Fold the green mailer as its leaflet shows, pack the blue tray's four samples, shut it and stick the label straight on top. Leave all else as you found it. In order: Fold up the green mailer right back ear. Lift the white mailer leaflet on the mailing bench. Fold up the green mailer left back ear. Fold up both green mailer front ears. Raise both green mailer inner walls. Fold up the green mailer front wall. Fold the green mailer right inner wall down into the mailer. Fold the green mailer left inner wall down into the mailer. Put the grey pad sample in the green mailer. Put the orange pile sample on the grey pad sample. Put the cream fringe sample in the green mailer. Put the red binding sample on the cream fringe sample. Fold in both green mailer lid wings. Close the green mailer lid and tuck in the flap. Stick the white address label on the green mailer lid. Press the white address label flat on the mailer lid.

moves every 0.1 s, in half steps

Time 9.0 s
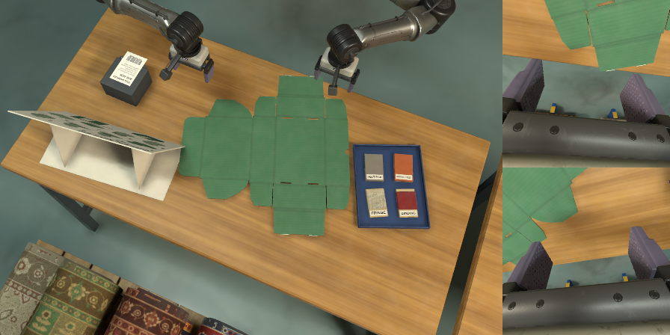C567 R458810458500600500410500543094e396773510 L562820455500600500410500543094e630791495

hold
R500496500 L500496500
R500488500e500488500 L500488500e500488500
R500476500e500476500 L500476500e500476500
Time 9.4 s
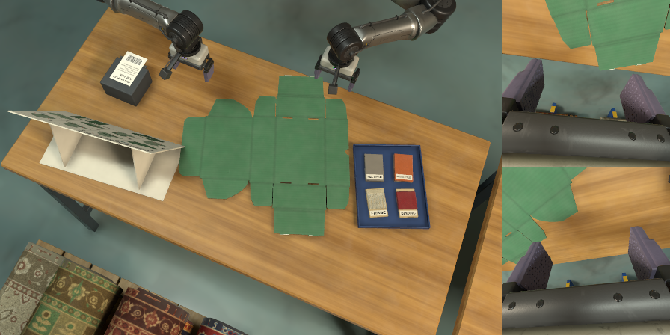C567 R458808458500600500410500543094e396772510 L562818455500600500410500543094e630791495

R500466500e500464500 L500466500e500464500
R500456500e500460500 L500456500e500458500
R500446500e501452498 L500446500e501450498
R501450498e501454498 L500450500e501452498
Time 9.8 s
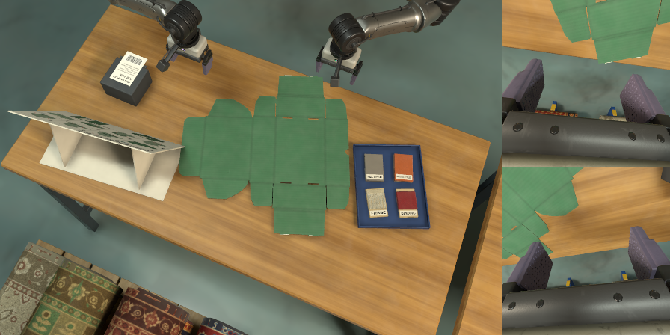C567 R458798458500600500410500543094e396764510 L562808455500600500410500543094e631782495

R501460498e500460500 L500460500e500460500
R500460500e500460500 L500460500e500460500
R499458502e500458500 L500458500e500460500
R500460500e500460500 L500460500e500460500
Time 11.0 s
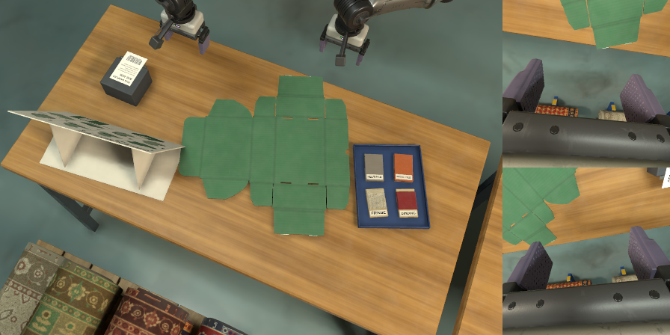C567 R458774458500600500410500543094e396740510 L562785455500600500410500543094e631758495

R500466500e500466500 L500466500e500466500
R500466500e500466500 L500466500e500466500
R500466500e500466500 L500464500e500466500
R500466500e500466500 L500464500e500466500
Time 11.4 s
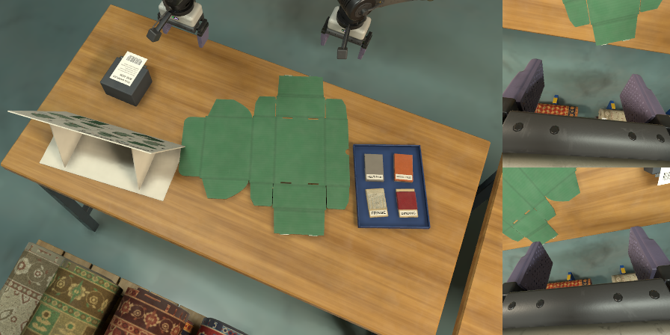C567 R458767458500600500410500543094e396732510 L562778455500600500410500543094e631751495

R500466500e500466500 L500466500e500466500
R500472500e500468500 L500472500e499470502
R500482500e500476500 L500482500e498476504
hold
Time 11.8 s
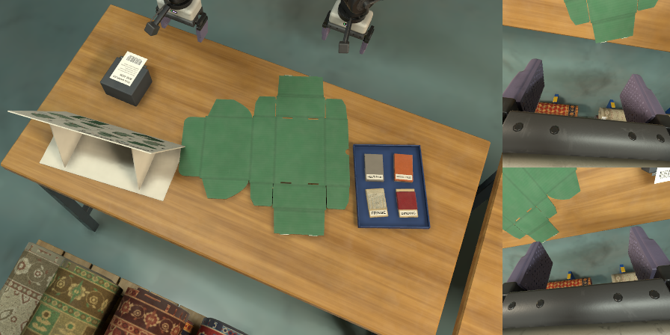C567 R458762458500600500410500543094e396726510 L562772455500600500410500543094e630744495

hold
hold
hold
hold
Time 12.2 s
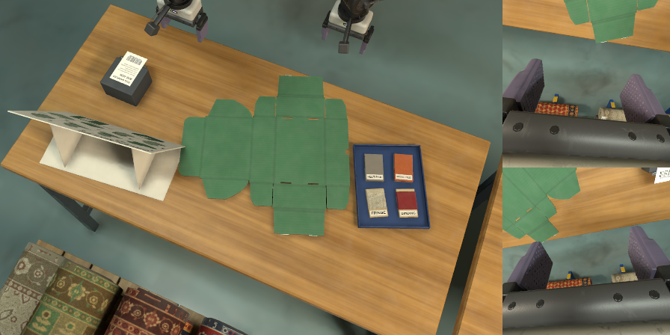C567 R458762458500600500410500543094e396726510 L562773455500600500410500543094e630744495

R500498500 B500502500
B500511500
B499524499
B499539498
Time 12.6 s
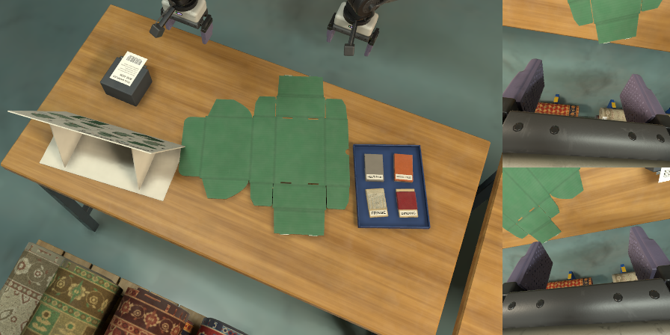C567 R463762455500600500410500543094e400726509 L567773453500600500410500543094e634744494

B499551497
B498559497
B498564497
B498564497
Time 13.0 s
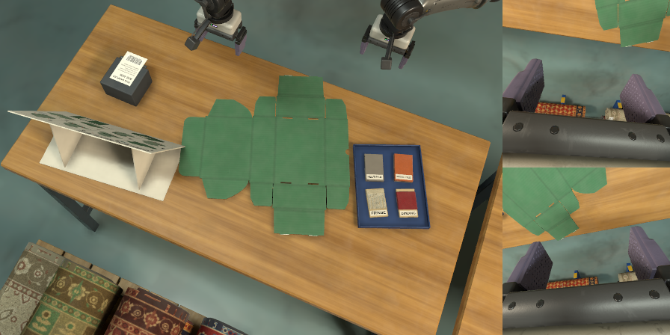C567 R485762446500600500410500544094e421726500 L589773442500600500410500544094e655744483

B498561497
B498553498
B498542498
B499529499
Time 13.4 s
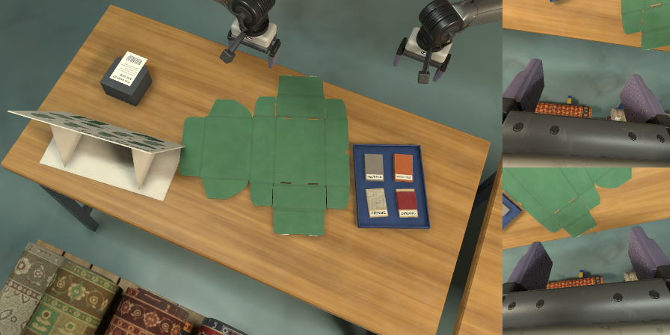C567 R504762437500600500410500544094e441726492 L607772433500600500410500544094e675744473

B500514499
hold
hold
hold
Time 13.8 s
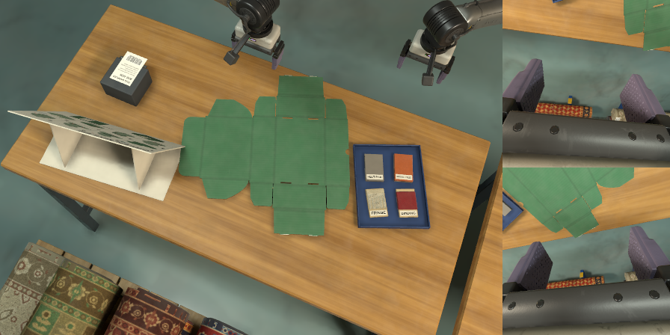C567 R505762437500600500410500544094e444726490 L608773432500600500410500544094e678744471

hold
hold
hold
R500512500500502500460 L487512495500504500460e501472489
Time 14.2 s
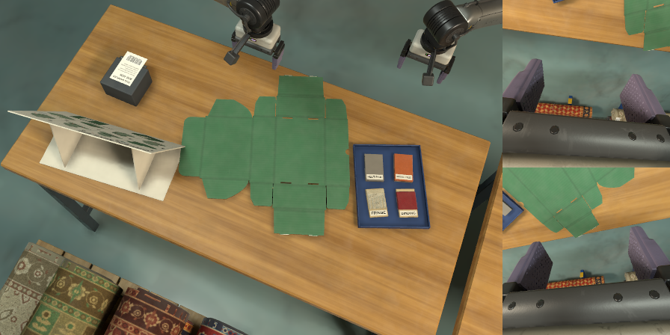C567 R505762437500600500410500544094e444726490 L608773432500600500411500545094e678744471

R502528501500506500460 L477526488500506500460e494470478
R504550502500510500460 L462544477500510500460e471526466
R503568506500514500500 L445560472500514500500e447588460
R503582506500518500500 L429570468500516500465e435590453
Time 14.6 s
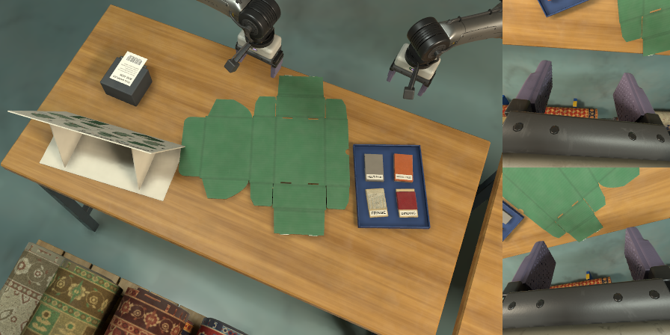C567 R506774437500600500414500552081e444731491 L599783427500600500415500552071e673749465

R504588505500520500464 L428572465500518500500e432578458
R507592504500518500500 L432572463499518502500
R506590506500518500500 L431574467499518502500
R505590507500520500500 L430576466500518500500
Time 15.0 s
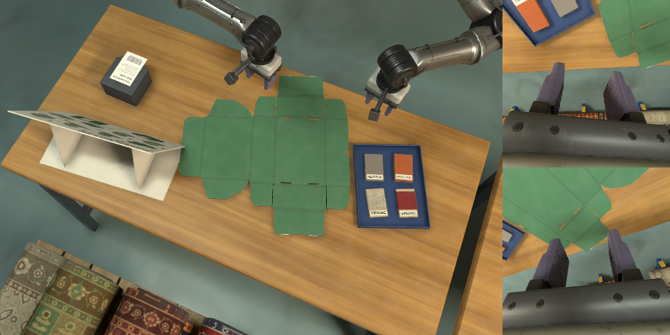C567 R507793438500600501422500563049e445742492 L585798420500600501422499563050e658765457

R505590507498520499500 L431574464498518499500
R506592506498518499500 L431574464497518501500
R506590506500518500500e513546509 L431574464499518502500
R506590506500520500500e516544509 L431574464500516500500
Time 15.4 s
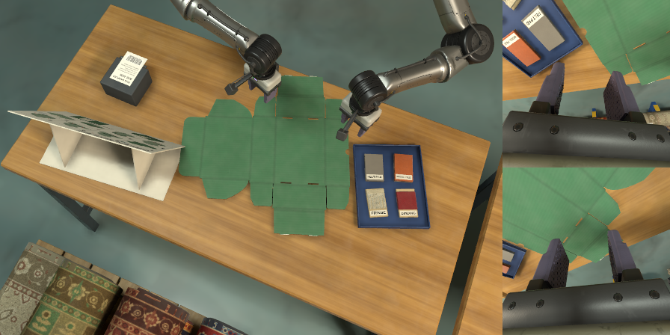C567 R508812440500600500432500573049e448753494 L570814413500600501431499572050e642776453

R504588505500520500500e518546510 L431574464500516500500
R506590506500518500500e519548511 L432574465499518502500
R508590507500518500500 L432576465499518502500
R506590506498520499500 L433576464497518501500
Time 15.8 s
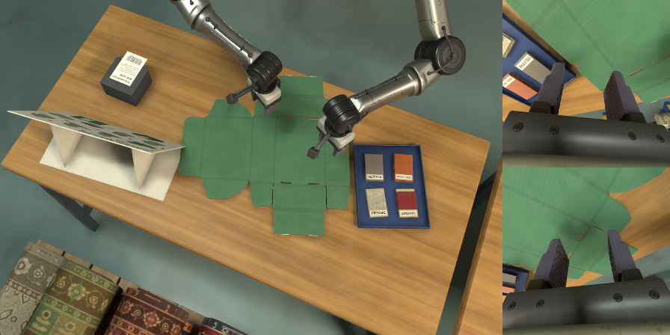C567 R509830441500600501443499582049e452763496 L555829405500600501441500580050e626782450

R503588506497520501500 L431574464498516499500
R503588506499518502500 L432576465500516500500e406522497
R506584506500514500500 L434574466499516502500
R504578502500510500500 L446576470499516502500
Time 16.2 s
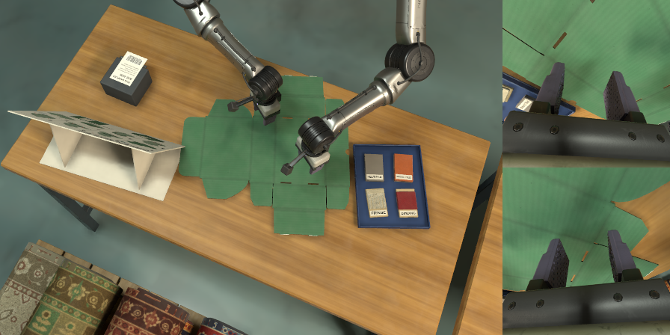C567 R510848442500600501453499588049e459773499 L541844398500600500451500587050e607786448

R504570502498506499500e528528506 L458574477499512502500
R502558501 L475574487
R500548500 L491572495500502500500
R499534502 L502556501
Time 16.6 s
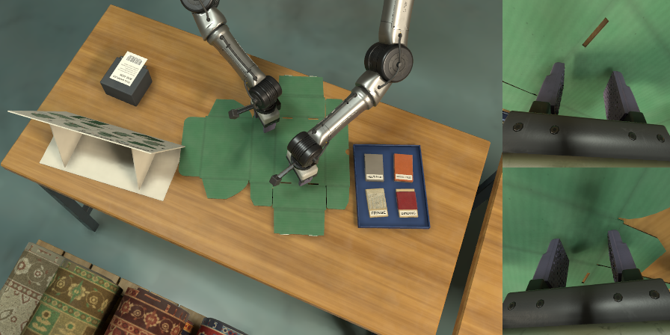C567 R510860442500600500455500589049e464778500 L536859395500600501455500589050e593787449

R500520500 L504536502
R501510498 L501518498
R501508498 L501510498
hold
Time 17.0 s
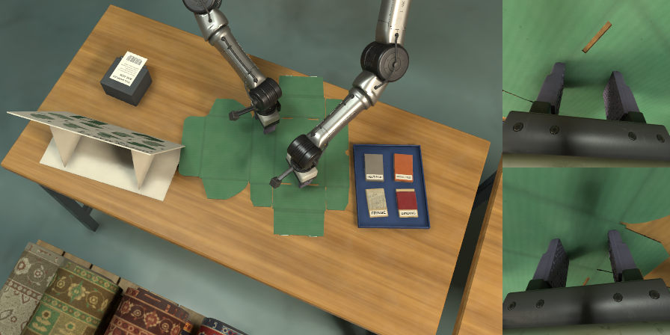C567 R511861442500600500454500589050e466779500 L536861395500600500455500589049e591788450

hold
R499508502
hold
hold
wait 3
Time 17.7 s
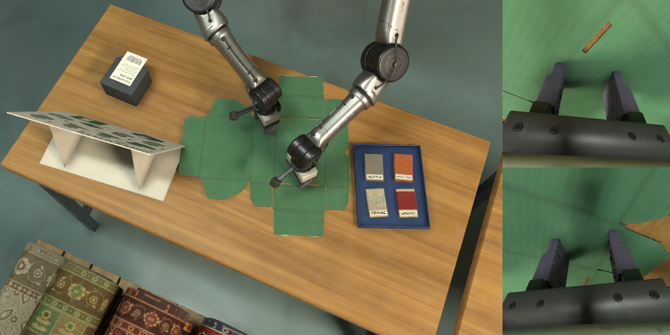C567 R511861442500600500454500589050e466779500 L536861395500600500455500589049e591788450

hold
hold
hold
hold
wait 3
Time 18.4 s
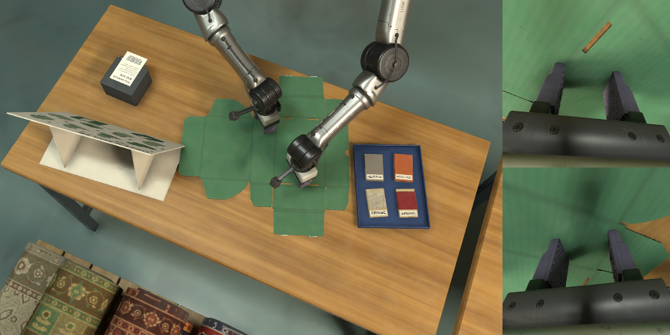C567 R511861442500600500454500589050e466779500 L536861395500600500455500589049e591788450

hold
hold
hold
hold
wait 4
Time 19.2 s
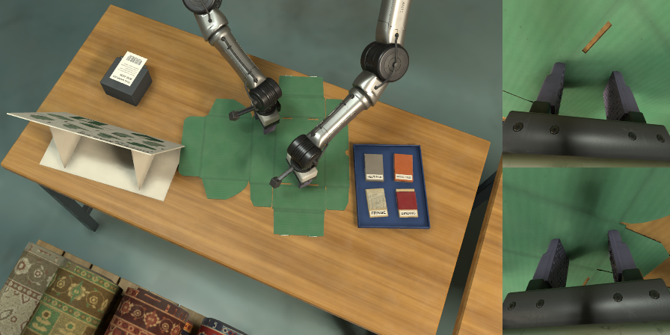C567 R511861442500600500454500589050e466779500 L536861395500600500455500589049e591788450

hold
hold
hold
hold
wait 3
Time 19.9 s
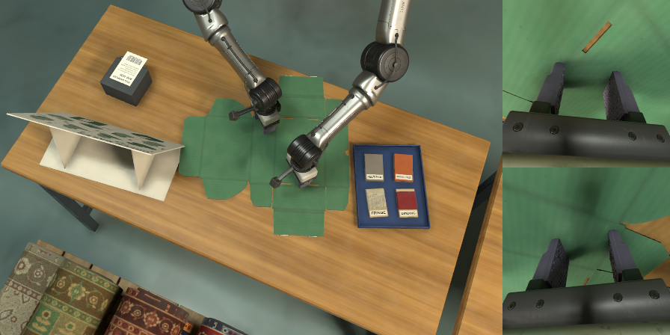C567 R511861442500600500454500589050e466779500 L536861395500600500455500589049e591788450

hold
hold
hold
hold
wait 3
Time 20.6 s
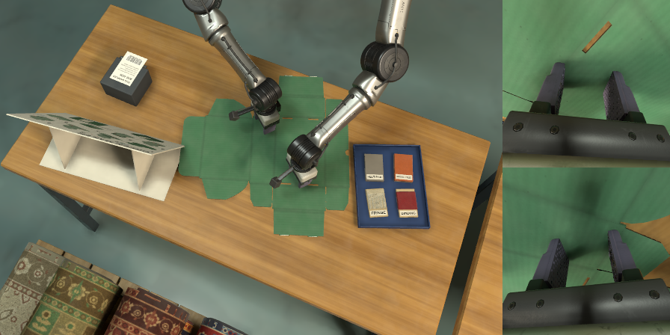C567 R511861442500600500454500589050e466779500 L536861395500600500455500589049e591788450

R500508504 L503506504
R503508506 L505506507
R505508512 L508506514
R508508518 L512506520
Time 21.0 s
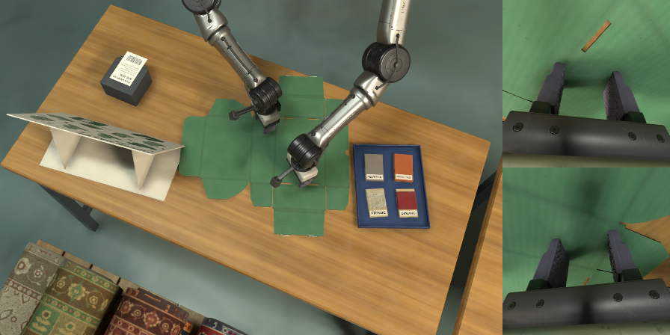C567 R511861442500600500454500589049e465780500 L537861396500600500455500589049e592788450

R512508525 L513506523
R513508526 L514506521
R510508519 L511506517
R508508514
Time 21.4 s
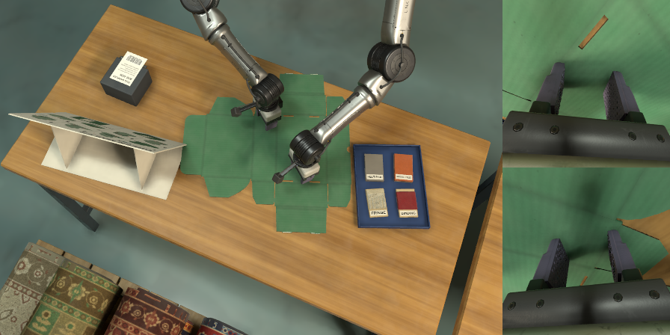C567 R512861445500600500454500589049e464780502 L538861399500600500455500589049e596790451

L506506510
R504508509
hold
hold
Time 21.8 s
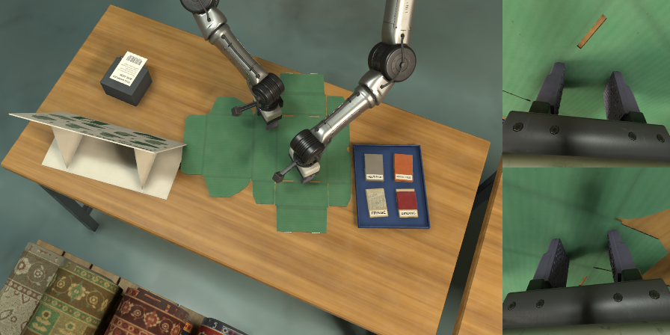C567 R512861445500600500454500589049e464780502 L539861399500600500455500589050e597790452

L504506505
R503508506
hold
hold
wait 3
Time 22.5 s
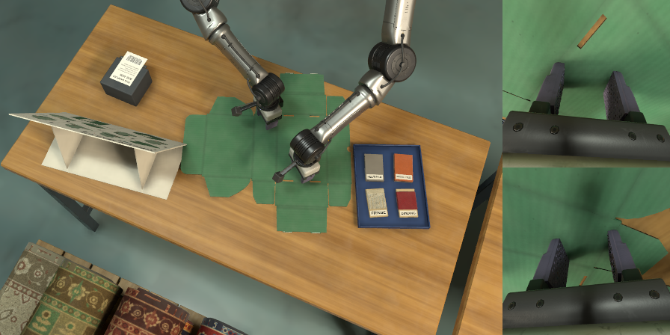C567 R512861445500600500454500589049e464780502 L539861399500600500455500589050e597790452

hold
hold
hold
hold
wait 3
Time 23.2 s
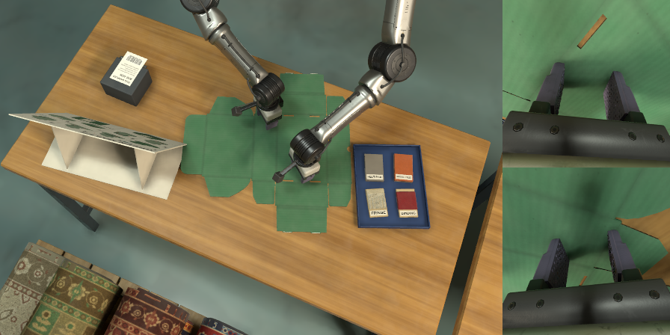C567 R512861445500600500454500589049e464780502 L539861399500600500455500589050e597790452

hold
hold
hold
hold
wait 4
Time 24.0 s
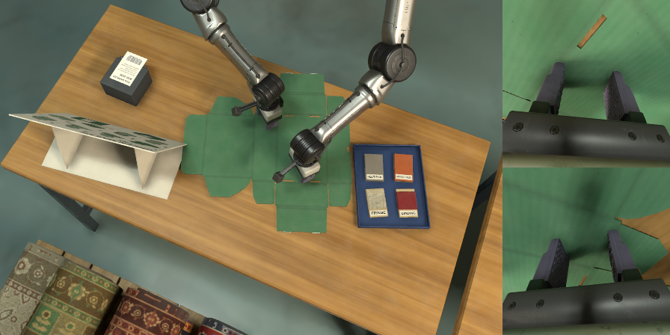C567 R512861445500600500454500589049e464780502 L539861399500600500455500589050e597790452

hold
hold
hold
hold
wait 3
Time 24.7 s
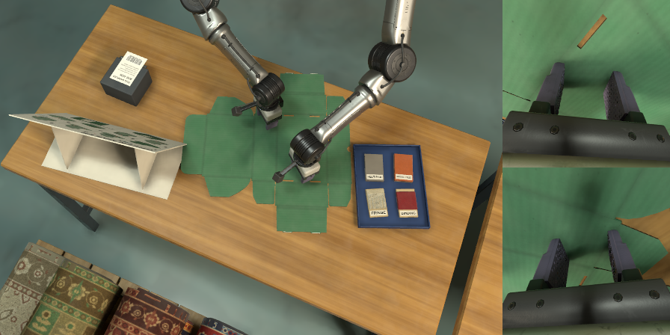C567 R512861445500600500454500589049e464780502 L539861399500600500455500589050e597790452

hold
hold
hold
hold
R502500505 L504502505
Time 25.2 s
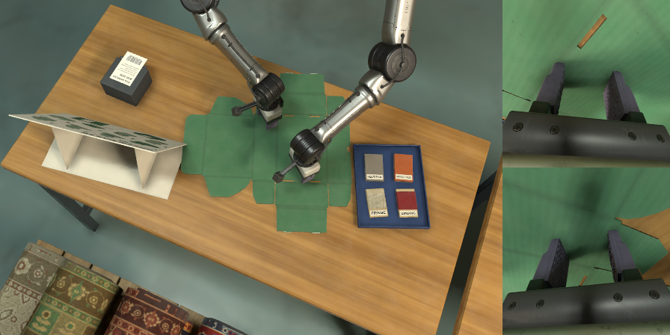C567 R513861445500600500454500589049e464780502 L539861399500600500455500589050e597790452

R502490505 L504496505
R501474503 L501484503
R493462496499498502460 L493474501
R472468485494490506460e475472491 L470478502
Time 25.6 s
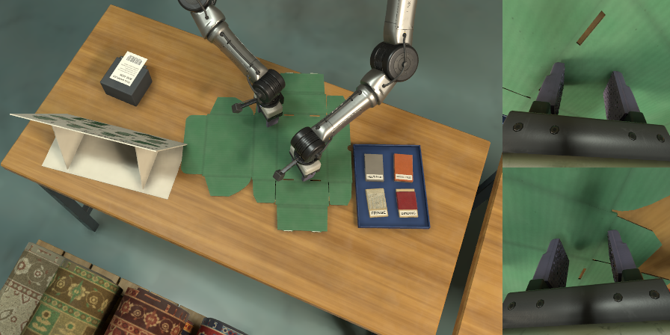C567 R512857446500600500454500589049e461779501 L539859400500600500455500589050e598790451

R451480478490480510460 L446490507
R432488470487472516500 L427498513
R424492468484470516460 L422500514500498500500
R423492465484470516500 L424500513
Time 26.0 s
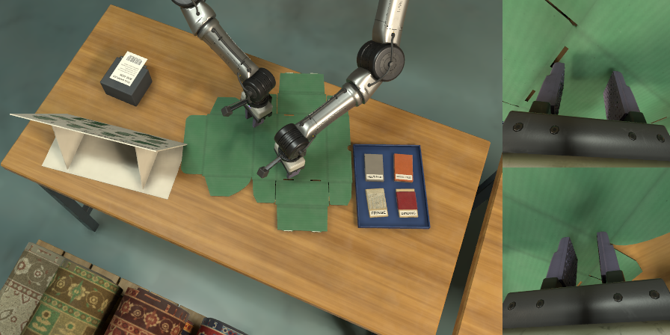C567 R502854441492599492441502581027e455773501 L527857402500600501455500589050e587788451

R423492465484470516500 L427502513
R424492463484470516500e470474500 L438508509
R425494466483468518500 L455516507
R426492464483468518500 L477520504
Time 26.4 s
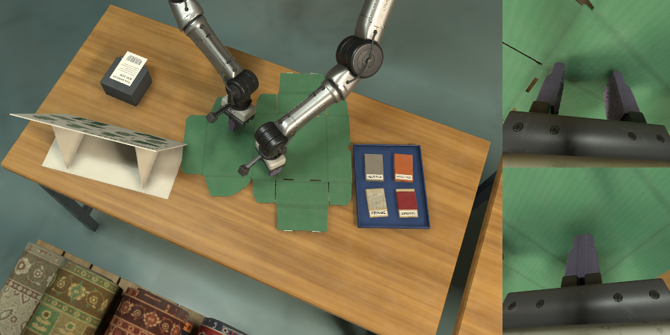C567 R484852433483596476423503563000e449768501 L513859404500600501454500589050e572786453

R428492465484468516500 L495520502
R426492464484470516500 L502516501
R428492465484470516500e477482505 L500510500
R430494466484470516500e479482505 L502508501
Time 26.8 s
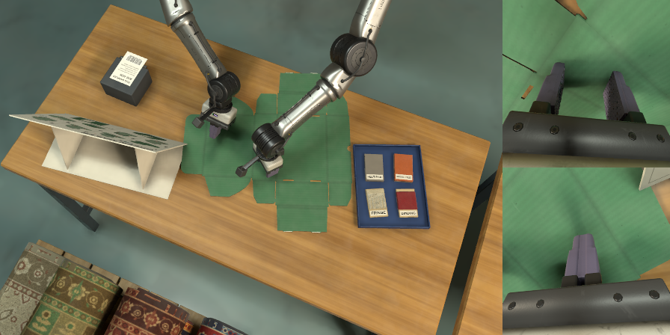C567 R469851426479590461410499544000e443765503 L512861404500600500454500589049e569785454

R431496467485472515500 L502508501
R440504472489478512500
R453514477492486510500 L502508501500500500500
R466526479
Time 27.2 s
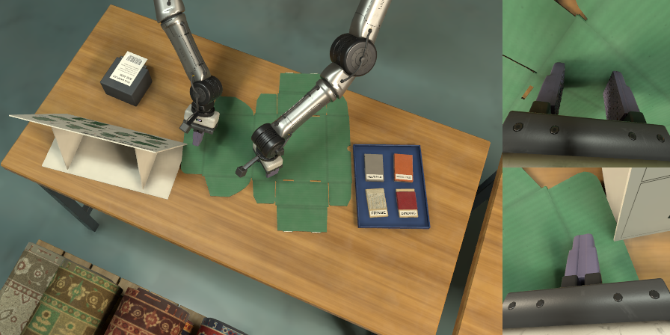C567 R457851419478584450405493530000e442764504 L512861404500600500454500589049e569785454

R475532484499498502500
R483526489
R488518493
hold
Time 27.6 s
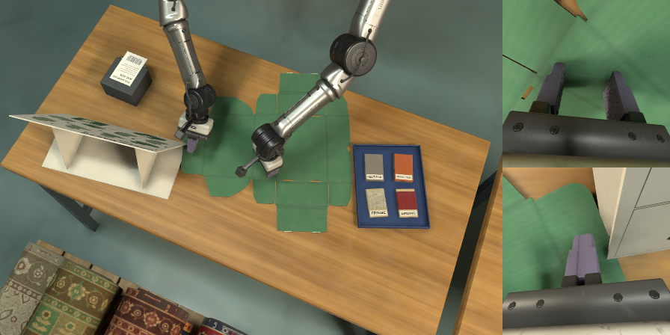C567 R453857416478584450404493529000e447768502 L512861404500600500454500589050e569785454

R500504500
hold
hold
hold
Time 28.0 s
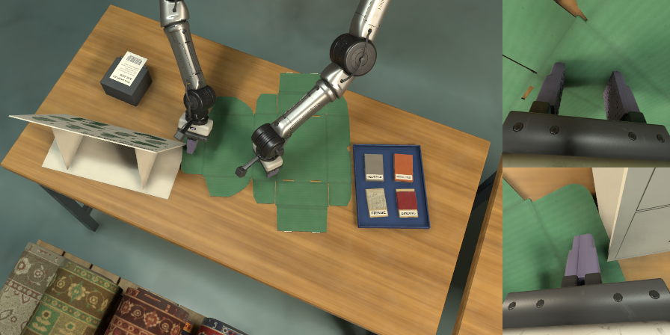C567 R453857416478584450405493529000e447768502 L512861404500600500454500589050e569785454

hold
R499502502
hold
hold
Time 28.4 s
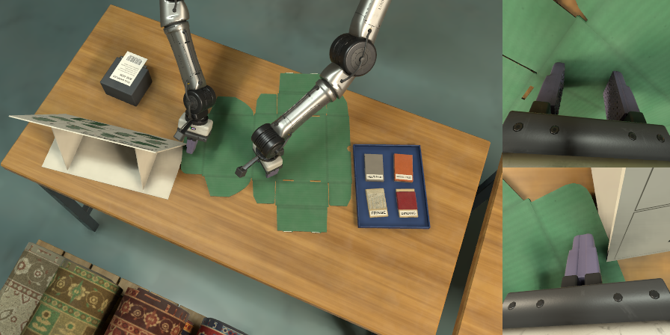C567 R452857416478584450405493529000e447769502 L512861404500600500454500589049e569785454

R501500503
hold
hold
hold
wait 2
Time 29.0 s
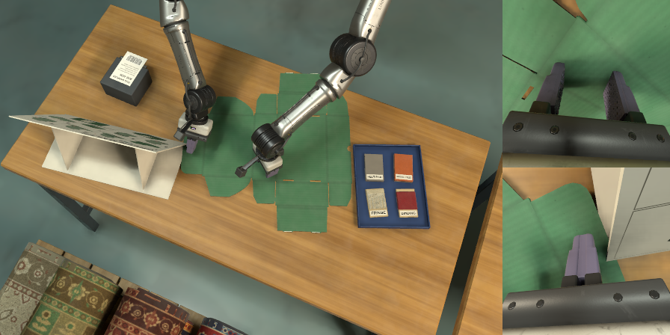C567 R452857416478584450405493529000e447768502 L511861404500600500454500589049e569785454

hold
hold
hold
hold
hold
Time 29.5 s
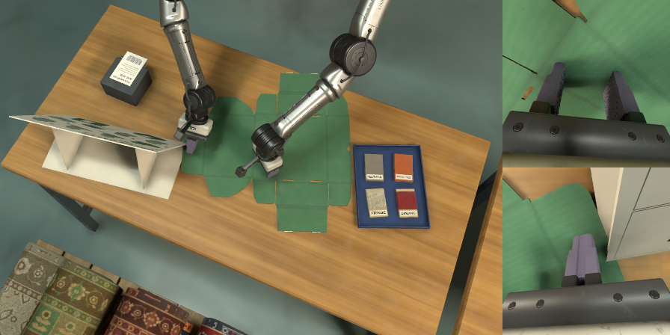C567 R452857416478584450405493529000e447768502 L511861404500600500454500589049e569785454

hold
hold
hold
hold
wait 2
